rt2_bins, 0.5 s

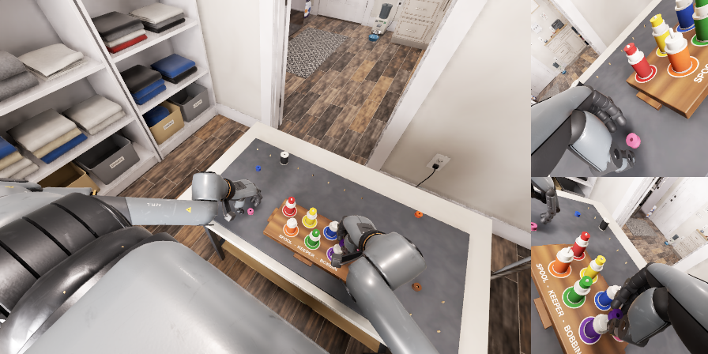R 417 -7 139, -1 0 -100, 87 50 0, 13, tips 17 32 123, 25 61 125, 6 61 125, -13 42 56. L 400 303 57, 0 -1 -100, -96 27 0, 38, tips 16 -19 124, 26 -74 125, 6 -74 125, -13 -40 67. Camera 112 42 724, 50 34 -80, 55 -83 0

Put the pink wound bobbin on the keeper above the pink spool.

0 128 129 124 128 128 128 255 128 128 128 128 128 128 128 128 128 128 128 128 129 126 123 128 128 128 170 128 123 128 128 130 128 128 129 128 128 128 128
